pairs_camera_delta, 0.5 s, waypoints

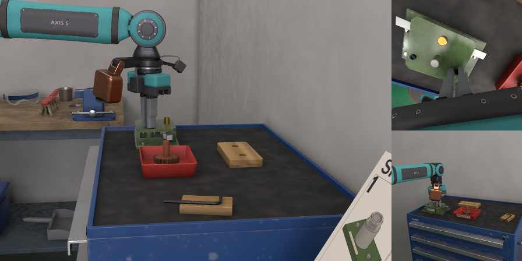R -113 -20 1224, -1 97 23, 68 17 -71, 9. Camera 1277, 1 -97 -23

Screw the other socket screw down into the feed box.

position x=+0 y=+0 z=+0 rotation rx=-0.2 ry=+12.2 rz=+2.9 grip=-9
